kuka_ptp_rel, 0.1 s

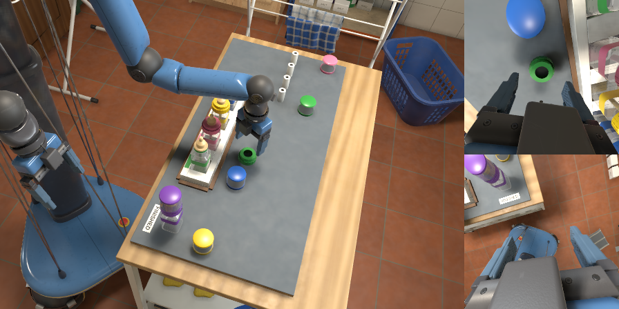R joints -29 -5 138 0 -114 0, 375 -55 1110, 28 16 -95, 48 -88 0, 94. L joints 37 12 87 0 -99 -120, 424 474 937, -1 0 -100, -99 -11 1, 76. Torso joints 831. Base. Camera 985 -130 1950, -44 42 -80, 62 79 7

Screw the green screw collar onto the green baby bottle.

L: PTP_REL {A1 -0.01, A2 -0.07, A3 -1.20, A4 0.00, A5 1.28, A6 0.01}
